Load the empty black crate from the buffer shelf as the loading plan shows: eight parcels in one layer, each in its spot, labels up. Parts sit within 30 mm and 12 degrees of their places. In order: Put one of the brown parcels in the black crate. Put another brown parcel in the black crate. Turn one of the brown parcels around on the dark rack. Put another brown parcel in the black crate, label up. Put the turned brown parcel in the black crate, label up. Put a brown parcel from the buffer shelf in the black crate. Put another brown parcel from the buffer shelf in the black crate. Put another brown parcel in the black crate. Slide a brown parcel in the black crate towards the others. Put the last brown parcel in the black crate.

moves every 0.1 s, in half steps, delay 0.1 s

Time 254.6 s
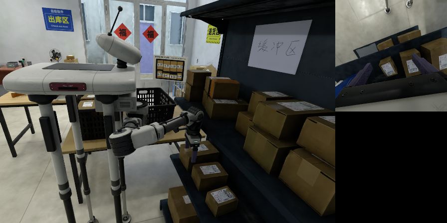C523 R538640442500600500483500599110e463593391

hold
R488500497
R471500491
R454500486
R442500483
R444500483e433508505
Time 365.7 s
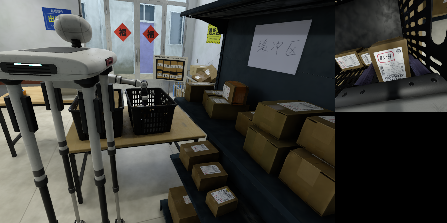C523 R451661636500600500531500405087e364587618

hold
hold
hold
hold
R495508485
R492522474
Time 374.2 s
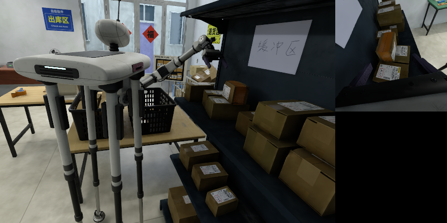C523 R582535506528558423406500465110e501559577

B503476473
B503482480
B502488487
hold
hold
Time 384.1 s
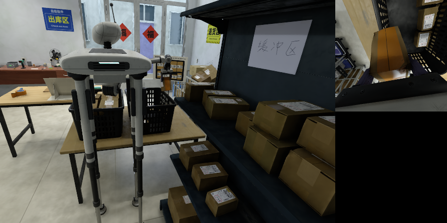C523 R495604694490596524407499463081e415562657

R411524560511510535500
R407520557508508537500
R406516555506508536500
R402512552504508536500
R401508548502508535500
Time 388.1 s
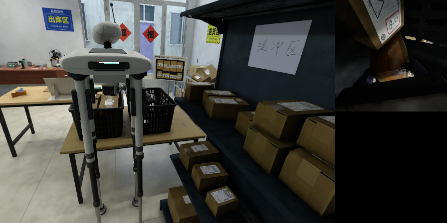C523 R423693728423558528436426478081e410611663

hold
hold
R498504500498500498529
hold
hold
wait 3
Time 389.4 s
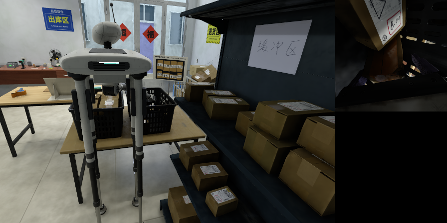C523 R423696728424558527436426478110e410612663

R505528503
R519522506
R531512509
R539506511
R538508513
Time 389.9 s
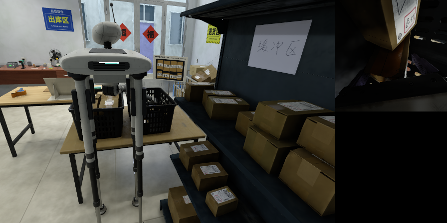C523 R427700730424558527436426478110e416618660

R534508512
R529502509
R523494505
R518494504
R509494504
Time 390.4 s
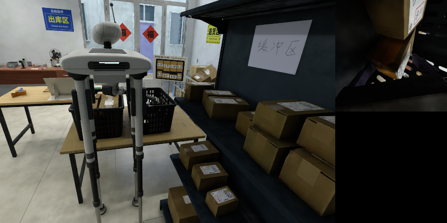C523 R435701732424558527436426478110e429624654

hold
hold
hold
R497500514500510500500
R492500525500518500500
R481500520500516500500
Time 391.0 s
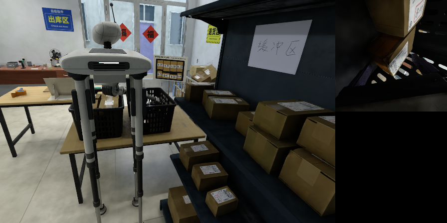C523 R435700734425558531435426481110e428623655

R473500510500512500500
R469500499e441486524
R469500493500502500500e445494518
R467500491e452488514
R467498491
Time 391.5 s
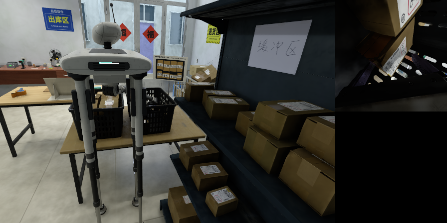C523 R429700735428558537434426486110e416619660

R471500491
R479500493
R488500497
hold
hold
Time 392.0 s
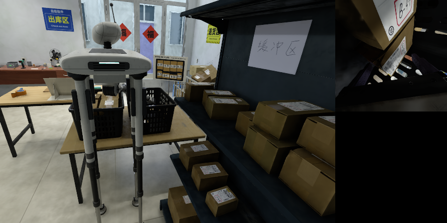C523 R423700733428559537434427486110e409616662

R512484503
R521462505
R518430504
R508406502
R500392500
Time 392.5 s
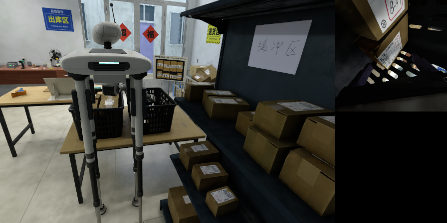C523 R426689734428558537434426486110e407607664

R498390498
R498390498
R498390500
R494392499
R493392496e474440496
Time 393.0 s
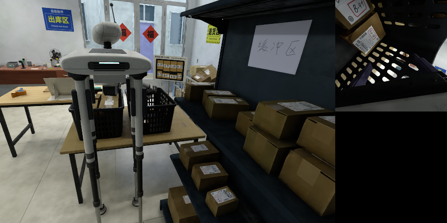C523 R426663734428559537434427486110e401591665

R493392496
R495392497500498498500
R497398495500492492500
R501410494499484485486
R506434493499476479500
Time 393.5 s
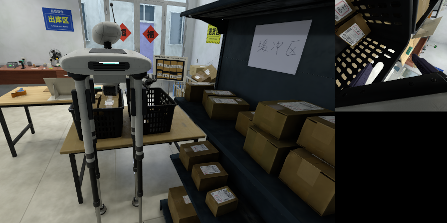C523 R424631733429562534431429484110e394572662

R512456494499474475500
R513468495500472473500
R514470493500472473500
R514470493500474473500
R513470495500474473500
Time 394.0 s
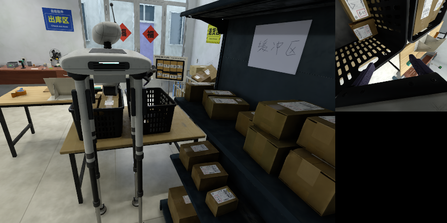C523 R428620731439578517423447465096e395569662

R512472494500472473500
R513472495500472473500
R513470495500474473500
R515470495500474473500
R515470495500474473500
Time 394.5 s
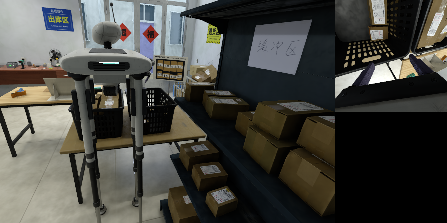C523 R431612729458591504423467445096e395568661

R515468495500474473500
R515468495500472473500
R515468497500472473500
R515468497499474475500
R517468498499474475500
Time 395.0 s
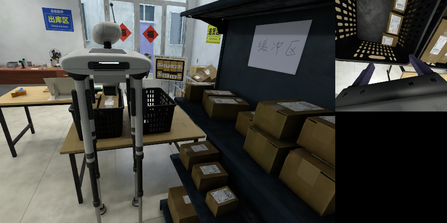C523 R435604728479598497432484428096e393566661

R517468498500472473500
R517468498500474471500
R515466497500474473500
R516466500500472473500
R516466500500474473500
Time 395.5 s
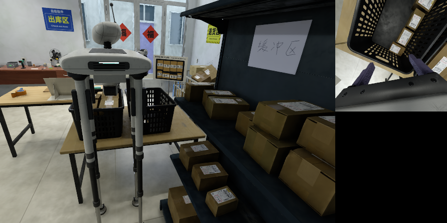C523 R439595728505600496450498413096e388565660

R516466500500474473500
R515466499500474473500
R516466500500474473500
R516464500498472473500
R516464500498472473500
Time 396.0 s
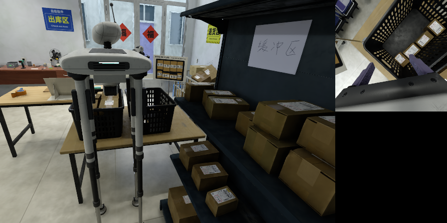C523 R444585728532595501477509403096e379565659

R514464501500474473500
R514464501500474471500
R514464501500474471500
R514464503500472473500
R514462501500472473500
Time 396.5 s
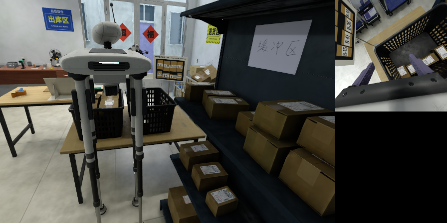C523 R448575728553584512505511401096e368566656

R514462501500474473500
R514462503500474473500
R514462503500474473500
R512462503500474473500
R510464502500474473500e471512491
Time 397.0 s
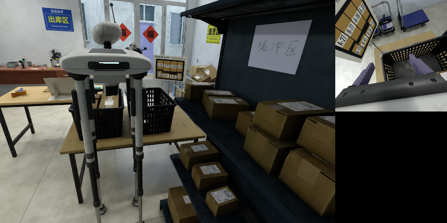C523 R452565729567569528532507405096e360567653

R509470504501478478500
R507476504502484484500
R504486501500492490500
hold
hold
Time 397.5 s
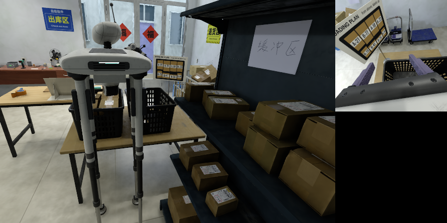C523 R454558729572558538546501411096e356569652

hold
B499500500
B493501498
B482502494
B469503489
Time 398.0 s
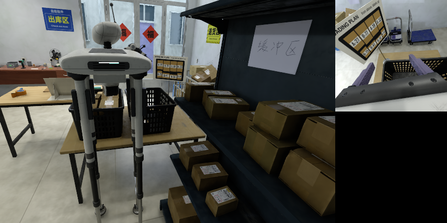C523 R455559728572558538546501411096e356569651

B458505485
B448506482
B441507479
B438508478
B437508477
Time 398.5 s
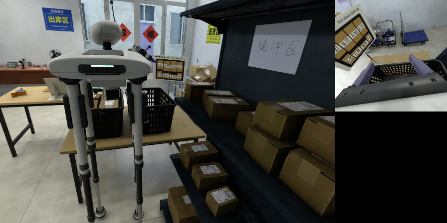C523 R476558695575558532539501408096e372569625

B438508478
B443507480
B450506483
B460504486
R499504504 B471503489
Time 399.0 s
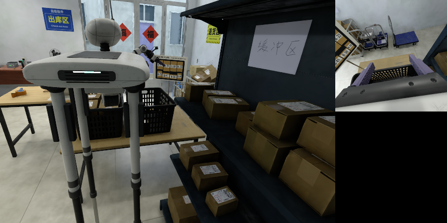C523 R493558661577558527533501405096e385569599

B483502493
B493501497
B495499499
B489498498
B480498495
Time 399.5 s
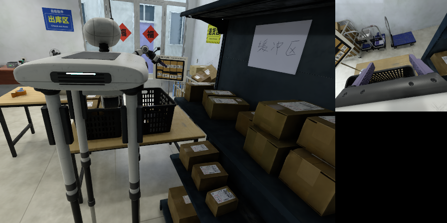C523 R496559655577558526531501405096e387569594

B472497492
B466496491
B460495489
B454495488
B448494486
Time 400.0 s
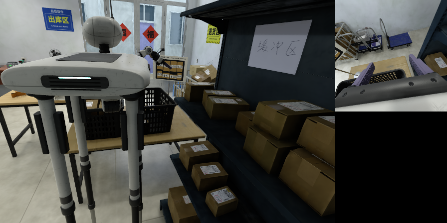C523 R510559633578558523528501404096e398569576

B443494485
B439493484
B436493483
B433493482
B430493481
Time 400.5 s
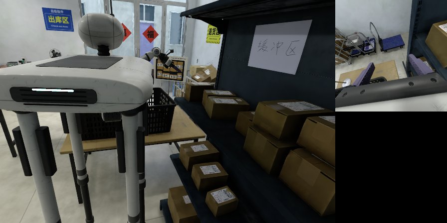C523 R529559594580558518522501402096e414569545

B428492480
B428492480
B428492481
B429492481
B430493481
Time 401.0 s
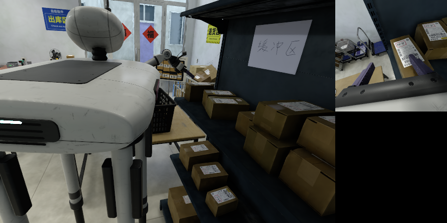C523 R548558548581558512514501401096e430569507

B432493482
B435493483
B438493483
B443494484
B448494486
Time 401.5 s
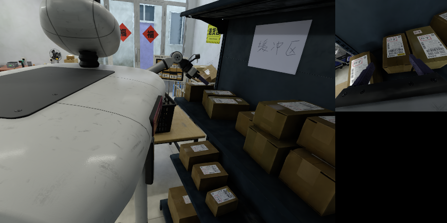C523 R563558506581558507508501400096e442569473

B453494488
B459495489
B465496490
B472497492
B479497494
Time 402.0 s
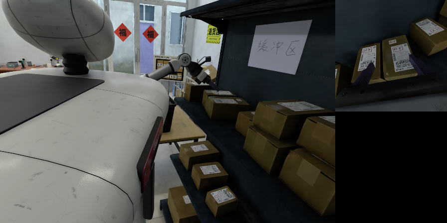C523 R570558479582558504504501400096e449569452

B486498496
B493499498
hold
hold
hold
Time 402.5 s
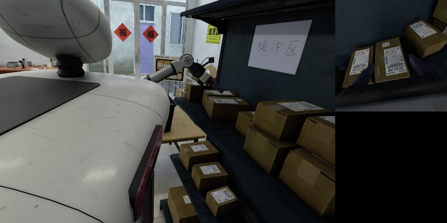C523 R572559475582558503503501400096e450569448

hold
R524504501
R552512506
R576518507
R588518508
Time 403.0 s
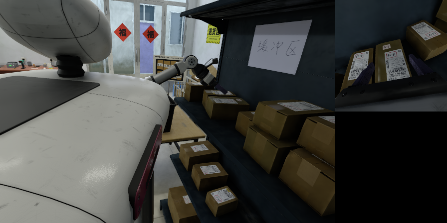C523 R581561476582558503503501400096e459569448

R592518508
R592518510
R592518510
R592518508498500498500
R588520508
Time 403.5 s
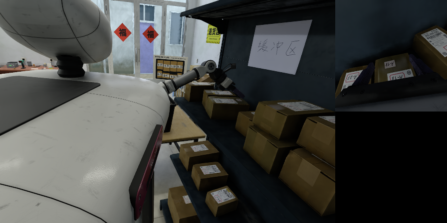C523 R606566479582558502502500400096e485569442

R580524508
R552528506
R524532503
R500526500500500500500
R492518492500504500500
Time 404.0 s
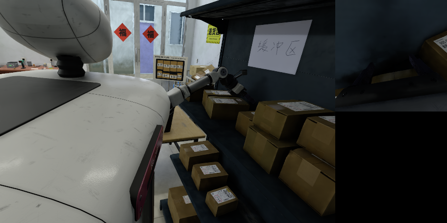C523 R618573480582557502502500400096e497572436

R483508484500510500500
R479502477500514500500
R468502468500518500500
R460504458500526500500
R453504453500530500500
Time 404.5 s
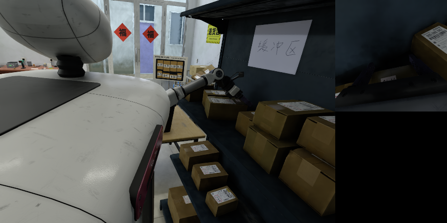C523 R611574473581557490488500401096e489575442

R451504452500534500500
R447504453502536500500
R444506457502534502500
R441506460500534502500
R438506464500536502500
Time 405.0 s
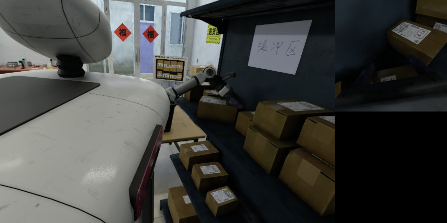C523 R599574461576557469462500407096e481579446

R439506470500534500500
R446506476500530500500
R456506484502522502500
R470506489502516502500
R485506495
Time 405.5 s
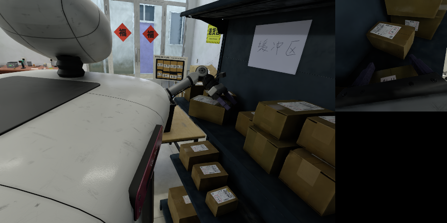C523 R584574454565557451440500420096e475583448

R496506499500504500500
R500506502
hold
R496506501502502500500
R486506499502508500500
